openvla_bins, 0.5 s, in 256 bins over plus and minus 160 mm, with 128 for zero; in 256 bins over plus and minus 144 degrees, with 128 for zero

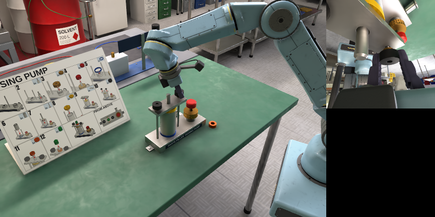R 59 -49 923, 36 71 61, -20 -58 79, 28. Base. Camera 693, 0 -80 -59

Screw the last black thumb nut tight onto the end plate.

128 132 127 128 128 128 144 128 128 128
